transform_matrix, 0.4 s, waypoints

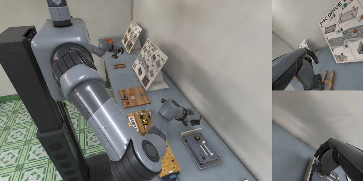R 555 -201 101, 23 6 -97, 97 -3 23, 19, tips 17 29 124, 25 65 124, 6 64 125, -13 40 66. L 359 619 151, 20 28 -94, -74 -59 -33, 20, tips 17 -21 108, 26 -71 109, 6 -44 74, -13 -40 66. Base. Camera 132 -642 714, 23 77 -60, 96 -29 0
right matrix: 0.012 0.972 0.233 0.555 0.998 -0.028 0.063 -0.201 0.068 0.232 -0.970 0.101; gripper: 0.019; thumb: 0.017 0.029 0.124; index: 0.025 0.065 0.124; middle: 0.006 0.064 0.125; ring: -0.013 0.040 0.066
left matrix: 0.649 -0.735 0.198 0.359 -0.756 -0.592 0.280 0.619 -0.089 -0.331 -0.939 0.151; gripper: 0.020; thumb: 0.017 -0.021 0.108; index: 0.026 -0.071 0.109; middle: 0.006 -0.044 0.074; ring: -0.013 -0.040 0.066
base: 0.000 0.000 0.000

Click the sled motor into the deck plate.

right matrix: -0.110 0.933 0.342 0.525 0.989 0.070 0.128 -0.100 0.096 0.352 -0.931 0.102; gripper: 0.000; thumb: 0.018 0.045 0.119; index: 0.024 0.057 0.122; middle: 0.006 0.056 0.122; ring: -0.013 0.040 0.063
left matrix: 0.640 -0.742 0.201 0.359 -0.764 -0.587 0.267 0.620 -0.080 -0.324 -0.943 0.150; thumb: 0.017 -0.022 0.108; middle: 0.006 -0.045 0.074; ring: -0.013 -0.041 0.066
base: 0.000 0.000 -0.001
